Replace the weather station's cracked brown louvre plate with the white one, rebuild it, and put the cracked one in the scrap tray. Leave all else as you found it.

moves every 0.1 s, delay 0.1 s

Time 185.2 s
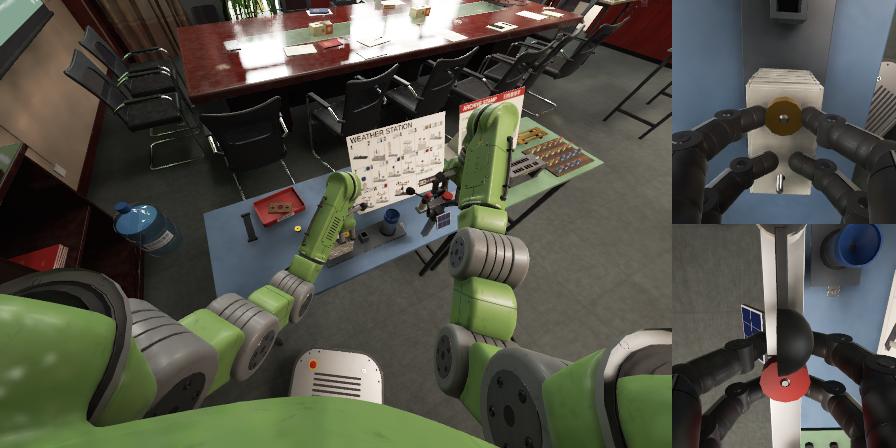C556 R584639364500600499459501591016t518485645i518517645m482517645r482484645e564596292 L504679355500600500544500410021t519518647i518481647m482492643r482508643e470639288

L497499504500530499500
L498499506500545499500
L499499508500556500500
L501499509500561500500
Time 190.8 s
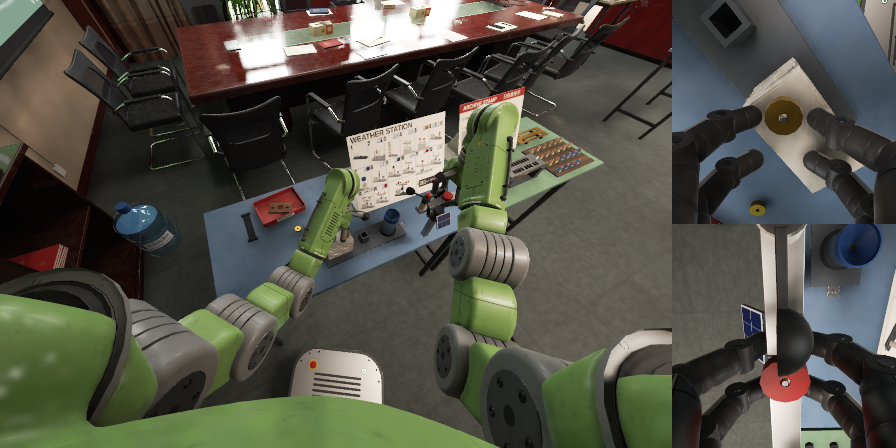C556 R585639364500600499459501591016t518485645i518517645m482517645r482484645e564596292 L503679357500600500486500401031t518524646i518476646m482477646r482523647e471637290

L500499493500460500500t500496500i500504500m500504500
L500499496500477500500t500496500i500504500m500504500r500495500
L499499498500491500500t500496500i500499500m500504500r500496500
Lt501500500i500501500m500501500r500499500
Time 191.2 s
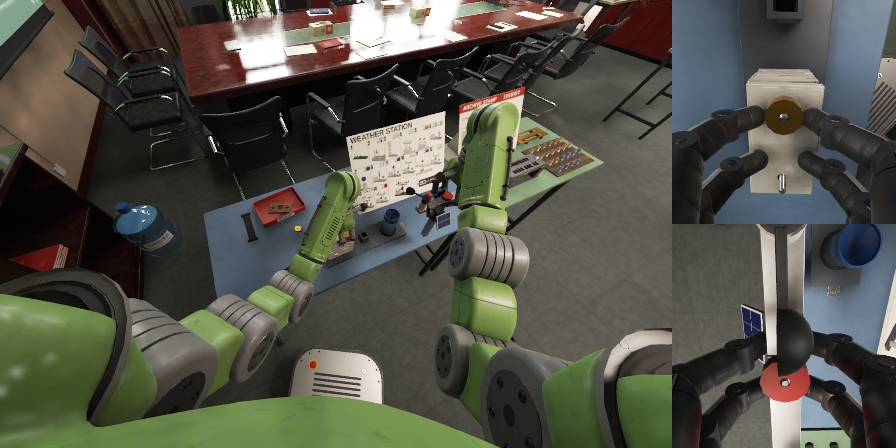C556 R585639364500600499459501591016t518485645i518517645m482517645r482484645e564596292 L503679355500600500543500410025t518520646i518479647m482481646r482518647e470639289

L499499499t500494498i500510497m500508497r500492497
L499499500500503500500t500488495i500519493m500516493r500484493
L499499501500515500500t500485494i500522491m500519492r500481491
L498499503500529500500i500520492m500512495r500488495
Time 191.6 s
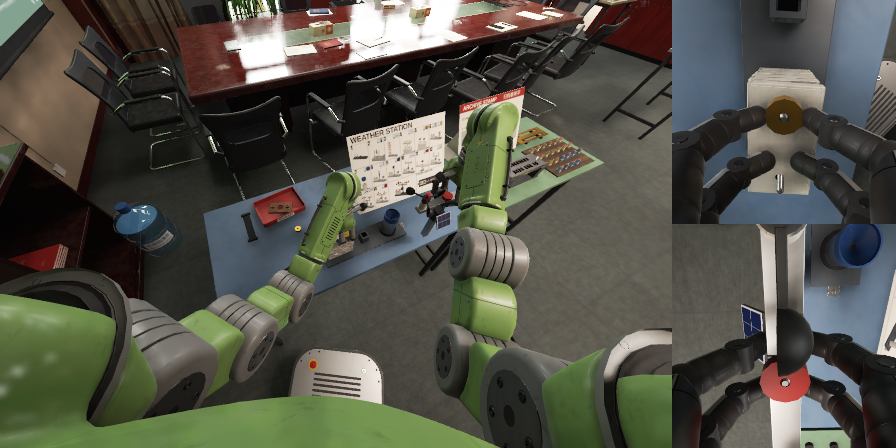C556 R585639364500600499459501591016t518485645i518517645m482517645r482484645e564596292 L503679355500600500544500410023t518519646i518480646m482486645r482513645e470639289

L499498506500544500500t500485495i500521492m500509497r500491497
L500498508500554499500t500486495m500508497
L501498508500558499500
L503499507501558500500
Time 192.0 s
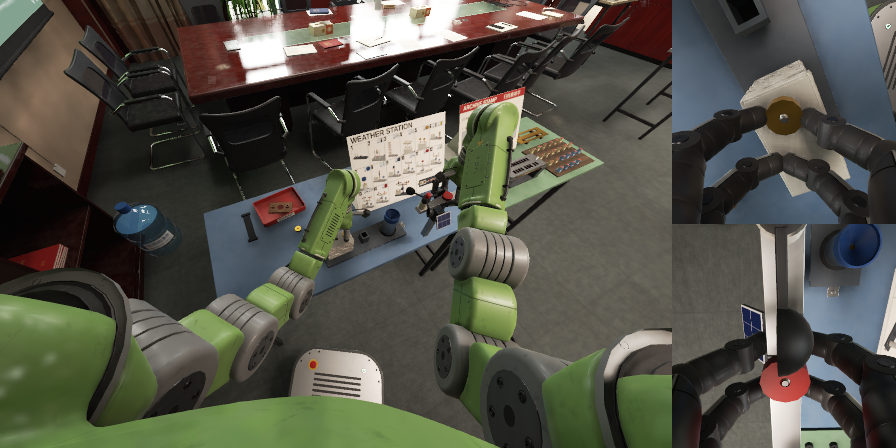C556 R585639364500600499459501591016t518485645i518517645m482517645r482484645e564596292 L503679358500600500487500401020t518518646i518481646m482494642r482505643e471637291

L505499506501559500500
L506498505500559500500
L507498504500559500500i500519493r500492496
L508499502500559499500
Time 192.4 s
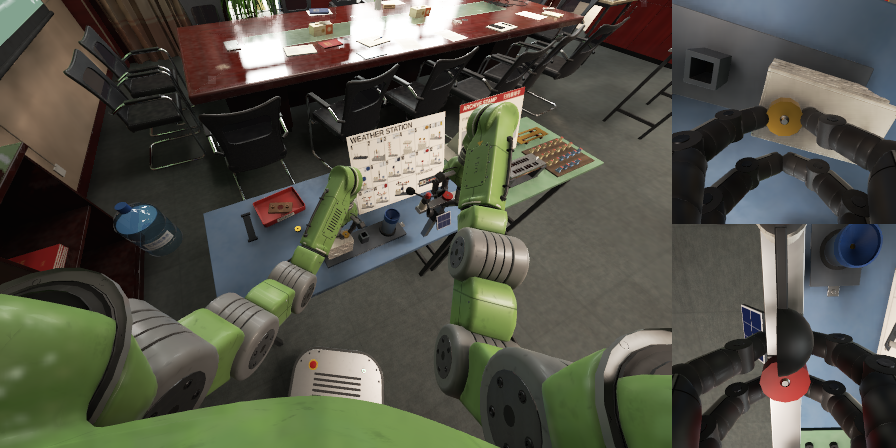C556 R585639364500600499459501591016t518485645i518517645m482517645r482484645e564596292 L505679361500600500417500444020t518518646i518482646m482494643r482505643e472635293

L508498500500559499500
L508498498500559500500
L508499496501559500500
L508498494500558500500
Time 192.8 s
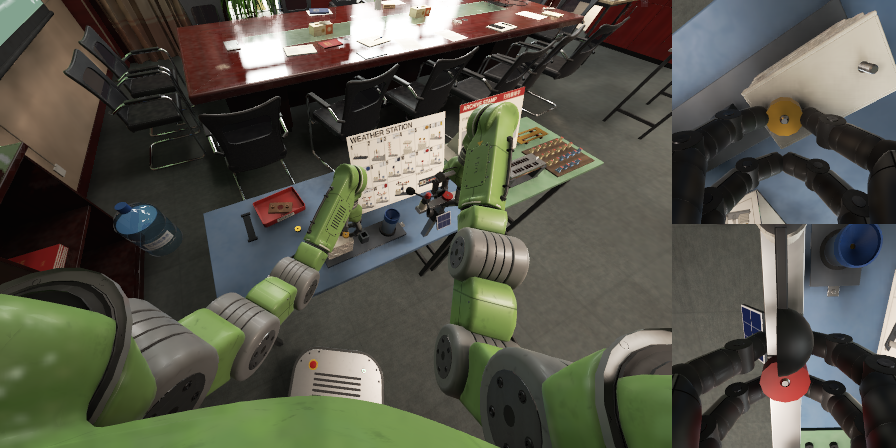C556 R585639364500600499459501591016t518485645i518517645m482517645r482484645e564596292 L509679361500600500404500526020t519518646i518482646m482494643r482505643e474632294

L506498492500558500500
L505499491500559500500
L503499490500559500500
L501498489500559500500
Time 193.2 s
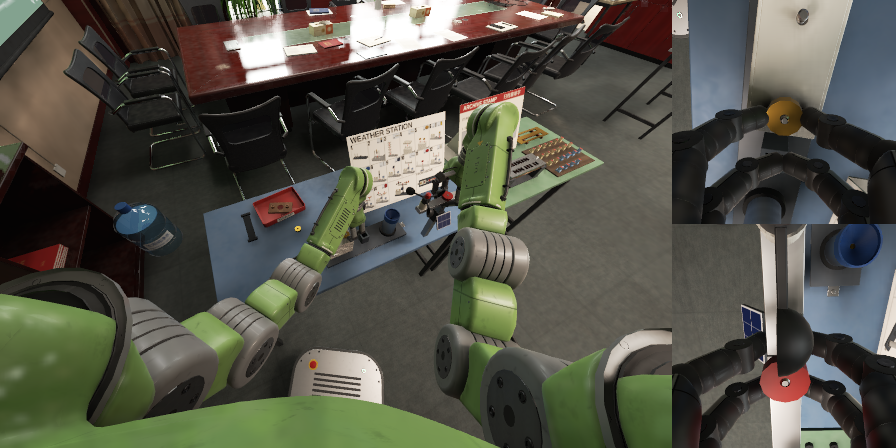C556 R585639364500600499459501591016t518485645i518517645m482517645r482484645e564596292 L512679359500600500447500585020t519518646i518482646m482494643r482505643e475631292

L498499489500559500500
L497499489500559500500
L495498490500559500500
L493498491500559500500
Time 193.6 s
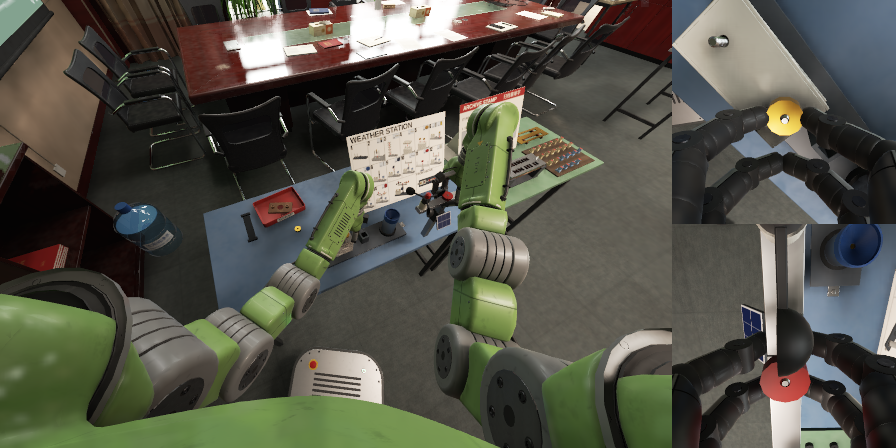C556 R584639364500600499459501591016t518485645i518517645m482517645r482484645e564596292 L512679355500600500539500592020t519518646i518482646m482494643r482505643e474631289

L491499493500559500500
L490499494500557500500t500490496i500514494m500506497r500494497
L491499496500550500500t500496499i500505499m500502499r500498499
L493499498500539500500t500501500i500499500m500499500r500501500
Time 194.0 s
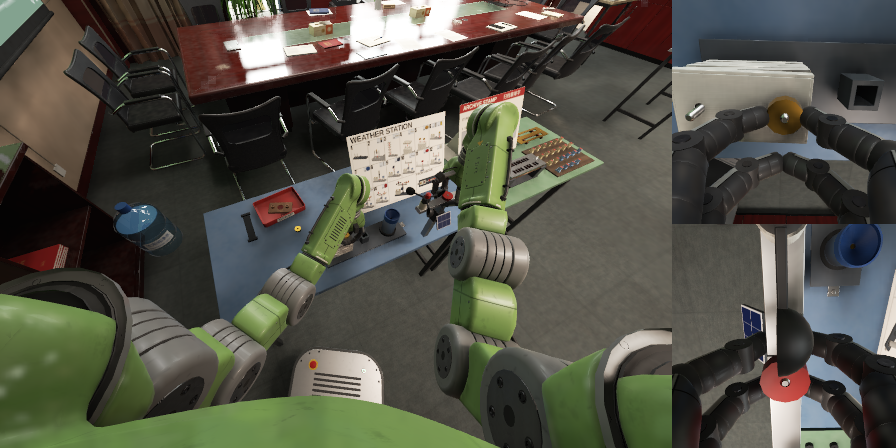C556 R584639364500600499459501591016t518485645i518517645m482517645r482484645e564596292 L509679352500600500595500533020t519518646i518482646m482494643r482505643e471630286

L495499498500522500500t499501500i500499500m500499500r500501500
L497500499500508500500t499501500i500499500m500498500r500502500
L499499499t500501500i500499500m500498500r500502500
Lt500504500i500496500m500492501r500508501
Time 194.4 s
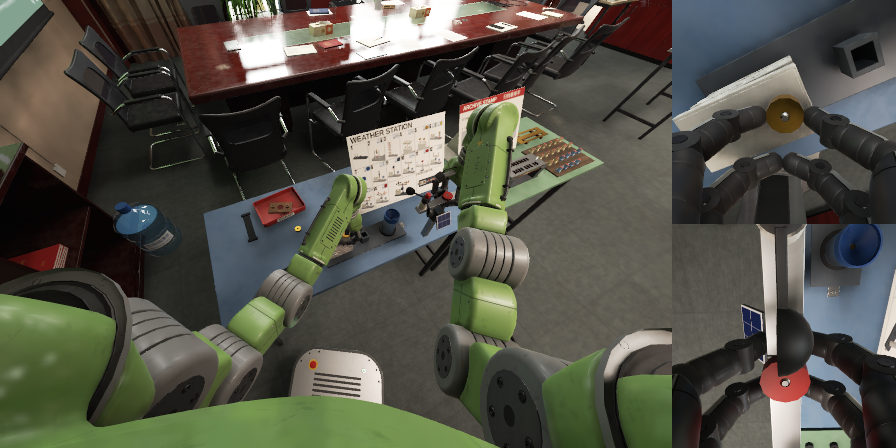C556 R585639364500600499459501591016t518485645i518517645m482517645r482484645e564596292 L508679352500600500600500497025t519521647i518480647m482492643r482507643e470630285

Lt500505499i500496499m500489502r500512502
Lt500503500i500497500m500489503r500512503
L499497499m500491502r500510502
L498490501500498501500t500502500i500497500m500492501r500509501
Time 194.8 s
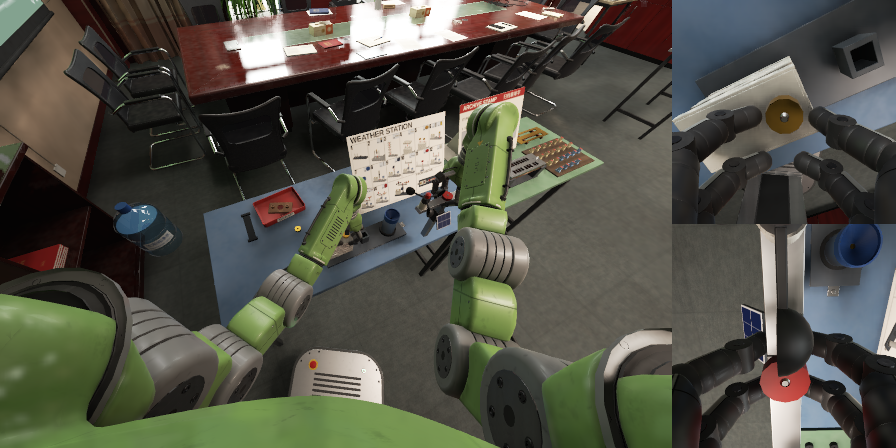C556 R585639364500600499459501591016t518485645i518517645m482517645r482484645e564596292 L508679352500600500600500497033t519525646i518476646m482482645r482518645e470629285

L496484505500492501500m500494501r500506501
L491483514500479500500
L484486522500467500500
L476491529500457500500r500501500
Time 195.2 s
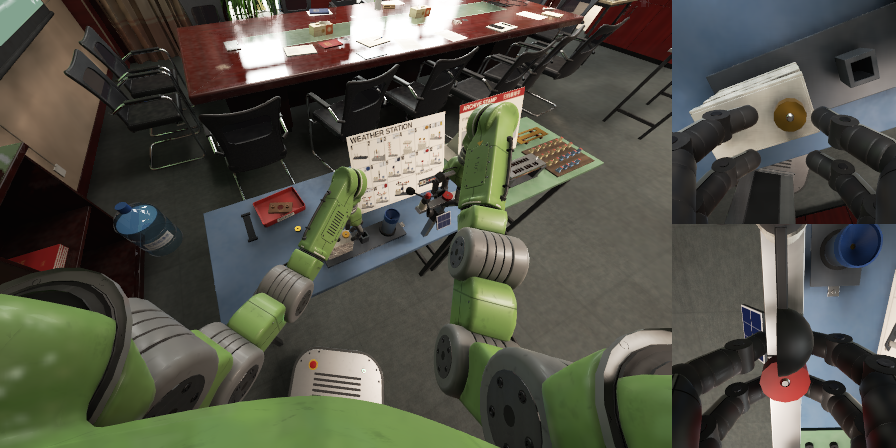C556 R584639364500600499459501591016t518485645i518517645m482517645r482484645e564596292 L506674355500600500599500511037t519527646i518473646m482474646r482526647e471627288

L471496531500452500500m500499500
L466503529501450500500
L464509525501450500500
L464516520501450500500
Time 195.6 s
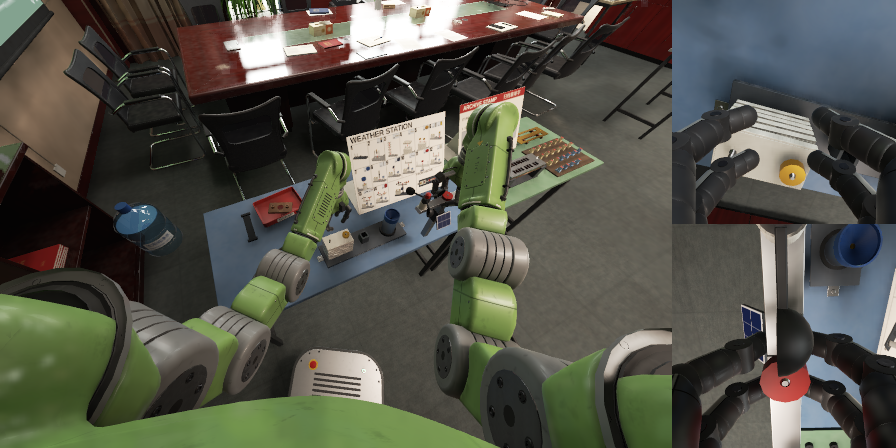C556 R584639364500600499459501591016t518485645i518517645m482517645r482484645e564596292 L495672368500600500572501570038t519527646i518473646m482473646r482527647e468625297

L464519518501450500500
L464522515501450500500
L464524513501449500500
L465526512501449500500
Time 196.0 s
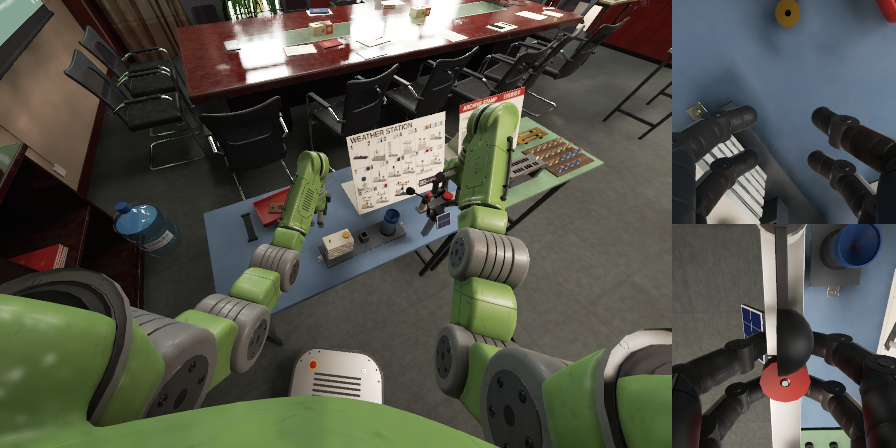C556 R585639364500600499459501591016t518485645i518517645m482517645r482484645e564596292 L480680376500600499507501600038t519527646i518473646m482473646r482527647e463628302

L466526512501450500500
L468526511501452500500
L472526509501456501500
L480521506501466501500
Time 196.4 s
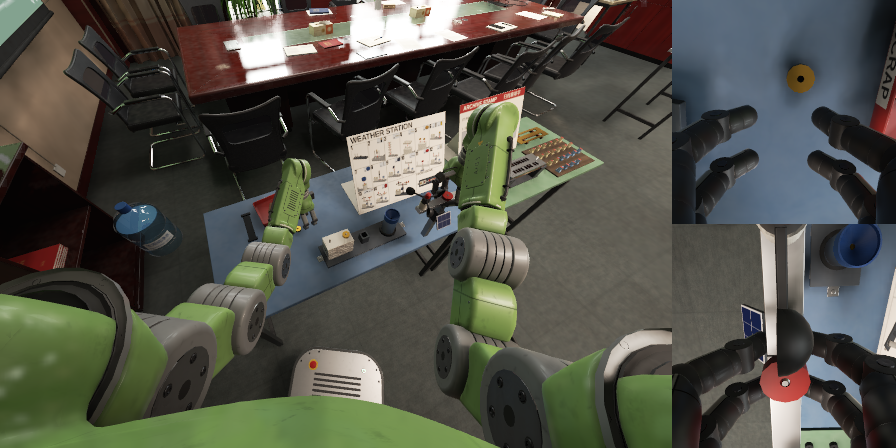C556 R585639364500600499459501591016t518485645i518517645m482517645r482484645e564596292 L467692382500600499439501579038t519527646i518473646m482473646r482527647e457629305

L489514502501478500500
Rt501538475i499447453m499448458r499551455 L496506500501490500500
Ri499447453m499448458r499551455 L499500499501497500500
Ri499447453m499448458r499551455
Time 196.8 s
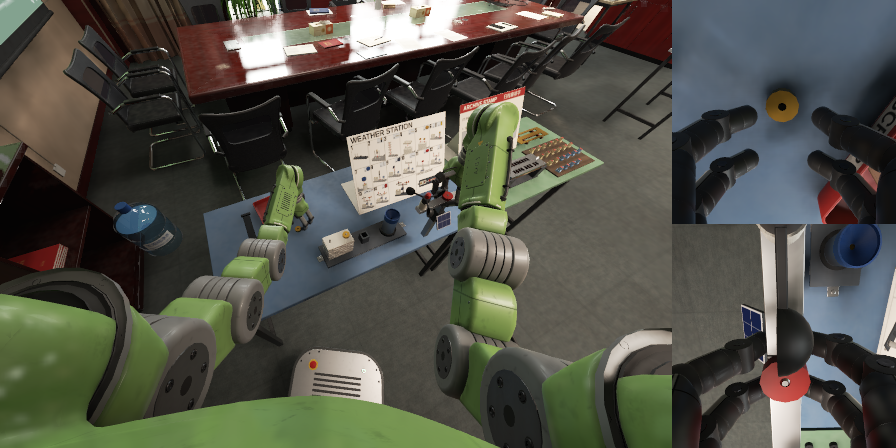C556 R585639364500600499459501591016t518485645i518517645m482517645r482484645e564596291 L461699384500600499416500554038t519527646i518473646m482473646r482527647e455628307

Ri499447453m499448458r499551455
hold
hold
L500503498
L500509497
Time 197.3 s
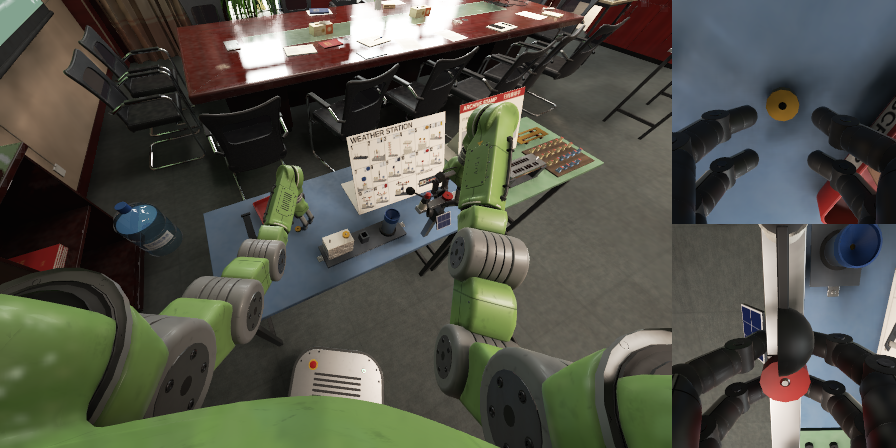C556 R585639364500600499459501591016t519485645i518517645m482517645r482484645e564596292 L461698384500600500415500553038t519527646i518473646m482473646r482527647e455628307

L500513497t500494500i500506500m500506500r500494500
L500512498t500489500i500511500m500511500r500488500
L500507499t500489500i500512500m500512500
Lt500497499i500505499m500505499r500495499
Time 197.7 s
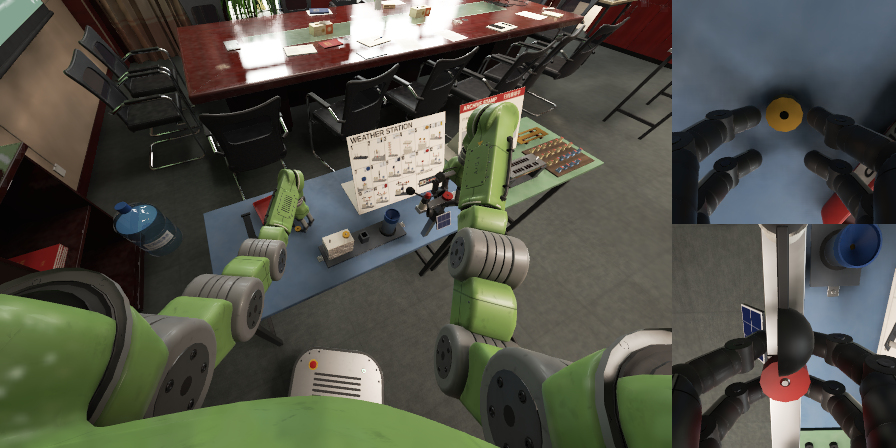C556 R585639364500600499459501591016t519485645i518517645m482517645r482484645e564596292 L461703384500600500415500553028t519521646i518478647m482478647r482522647e455628307

L499500498t500494497i500511496m500510496r500491496
Lt500487494i500519491m500516492r500484492
Lt500485494i500521491m500517492r500483492
Lt500483493i500522491m500513494r500487494
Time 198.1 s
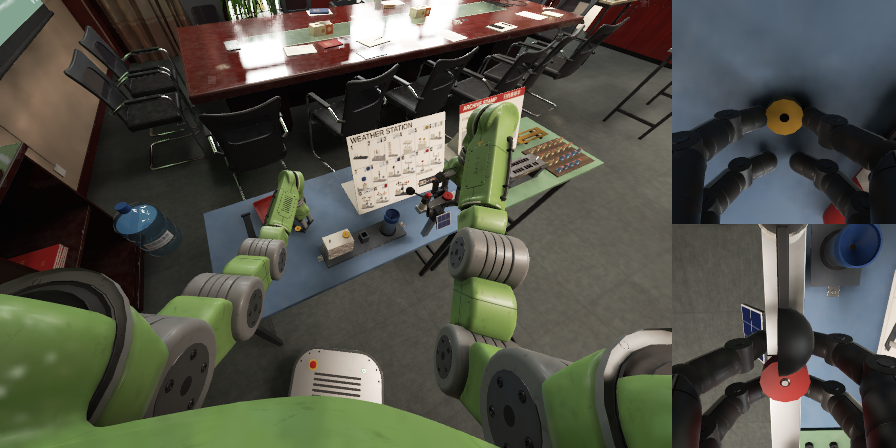C556 R585639364500600499459501591016t519485645i518517645m482517645r482484645e564596292 L461704384500600500415500553021t519518646i518482646m482491643r482509643e455628307

Lt500484494m500509497
Lr500491496
Lm500509496
hold
L500499498
hold
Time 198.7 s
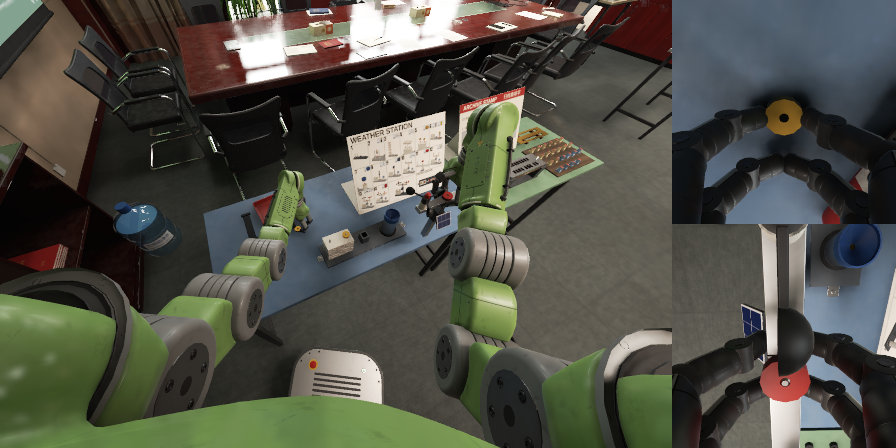C556 R585639364500600499459501591016t519485645i518517645m482517645r482484645e564596292 L461704384500600500415500553020t519518646i518482646m482494642r482506642e455628307

hold
L500497498
L501491496500496500500
L502483494500489500500
L504476488500476500500
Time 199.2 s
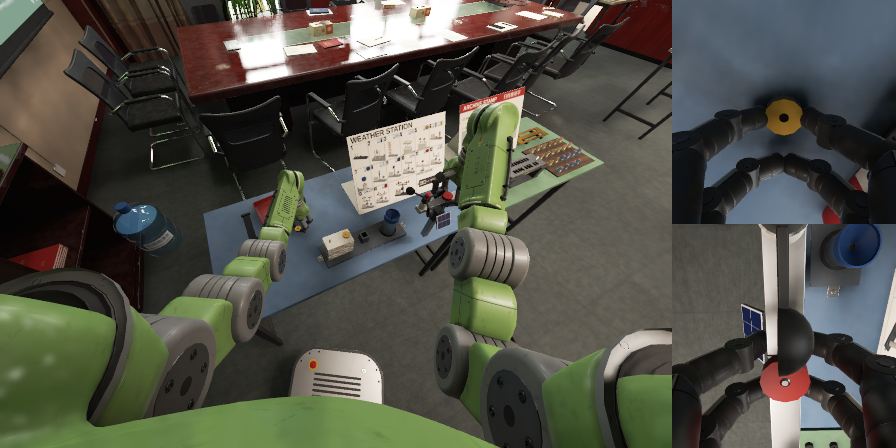C556 R585639364500600499459501591016t519485645i518517645m482517645r482484645e564596292 L462703383500600500414500551020t519518646i518482646m482494642r482506642e455629306

L507471483500462499500
L509470479499454499500
L511469478499451500500
L513470478499450500500
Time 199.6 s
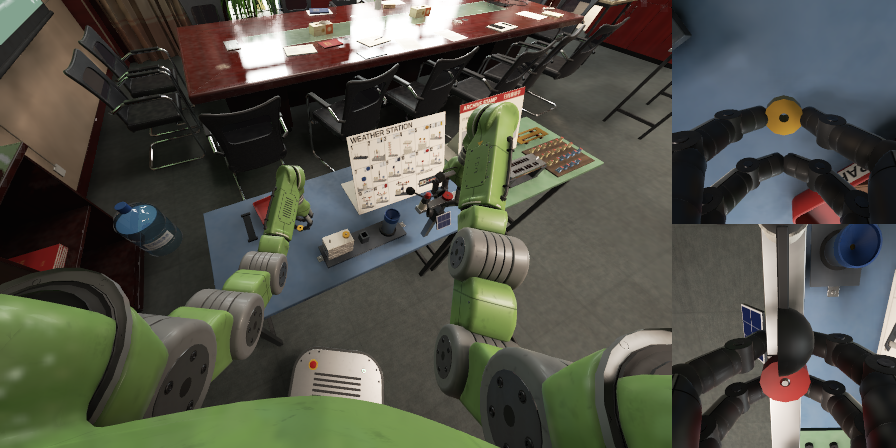C556 R585639364500600499459501591016t519485645i518517645m482517645r482484645e564596292 L464692377501600501400500506020t519517646i518482646m482494642r482506642e456633300

L514471477499450500500
L515473476499450500500
L516475476499450500500
L519478475499450500500
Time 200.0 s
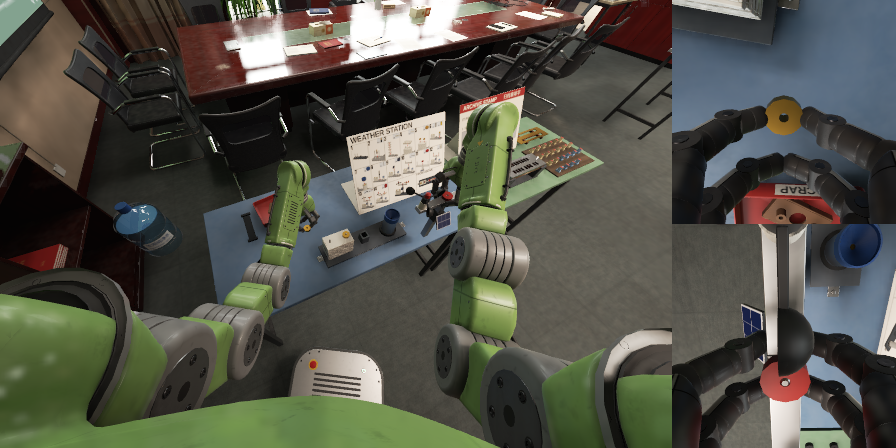C556 R585639364500600499459501591016t519485645i518517645m482517645r482484645e564596292 L470680368500600501421501439020t519517646i518482646m482494642r482506642e458636293

L522481474499450500500
L525486473499450499500
L526491473499450499500
L526495474499452500500
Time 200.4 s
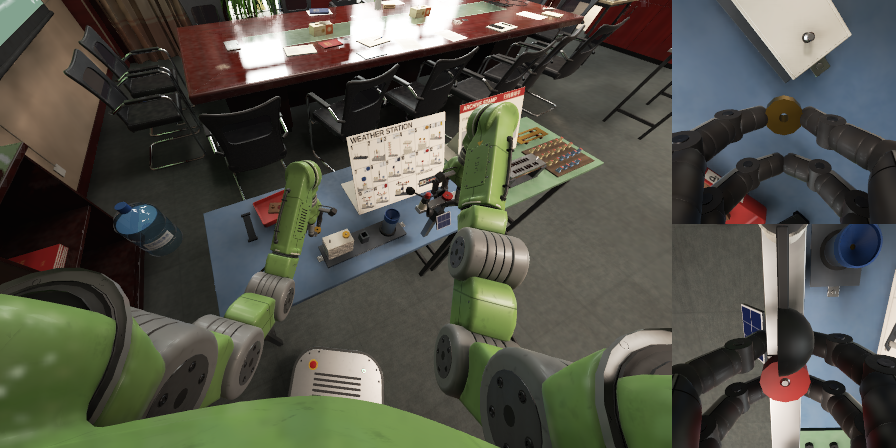C556 R585639364500600499459501591016t519485645i518517645m482517645r482484645e564596292 L479672358500600501481501402020t519517646i518482646m482494642r482506642e460638287

L524499475499456500500
L516503482499467500500
L508506490499479499500e501502495
L503504496500490499500e500501499
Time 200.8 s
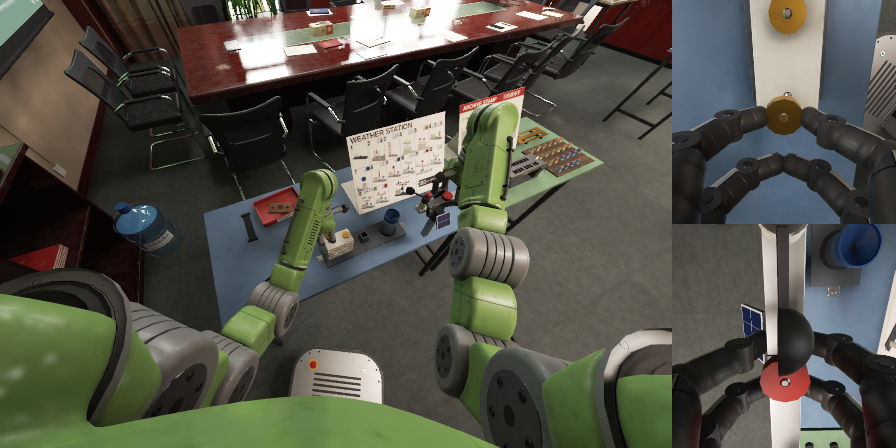C556 R585639364500600499459501591016t519485645i518517645m482517645r482484645e564596292 L488672349500600500541500409020t519517646i518482646m482494642r482506642e463637281

Le500500501
hold
hold
L498504498500500500500
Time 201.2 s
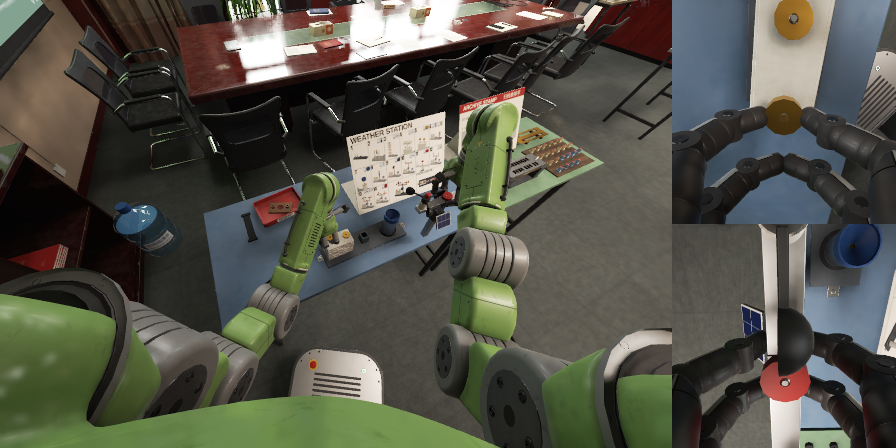C556 R585639364500600499459501591016t519485645i518517645m482517645r482484645e564596292 L489673348500600500549500413020t519517646i518482646m482494642r482506642e463638280

L498509499
L498511499
L499510499500502500500
L498506502501514500500
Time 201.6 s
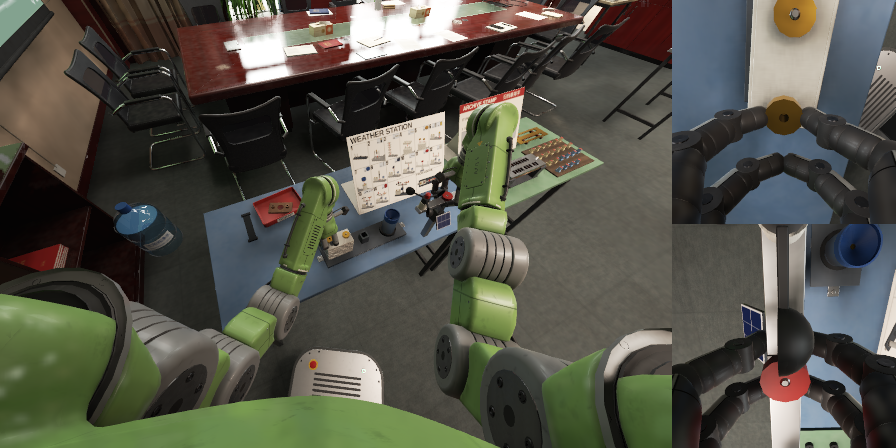C556 R585639364500600499459501591016t519485645i518517645m482517645r482484645e564596292 L489677348500600500549500413020t519517646i518482646m482494642r482506642e462640280

L498502504501530500500
L498500507500546500500
L499500508500556500500
L501500509500561500500
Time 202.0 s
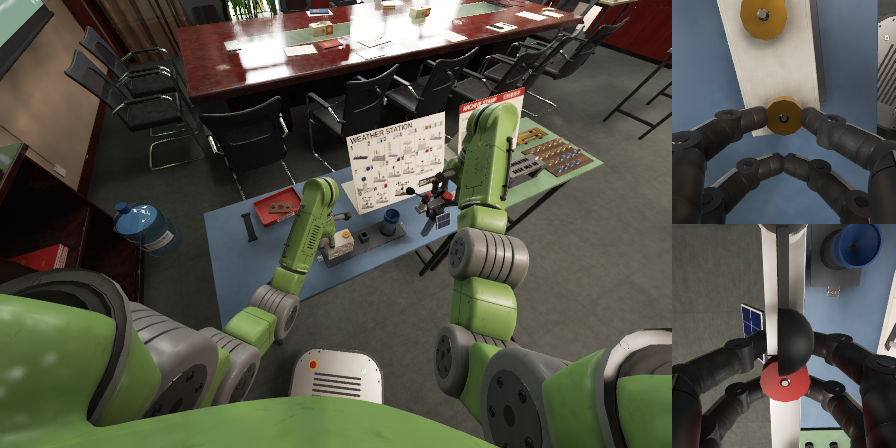C556 R585639364500600499459501591016t519485645i518517645m482517645r482484645e564596292 L489678349500600500522500402020t519518646i518482646m482494642r482506642e463639281

L503500508500562500500
L505500507500562500500
L507500505501562500500
L508500503501562500500
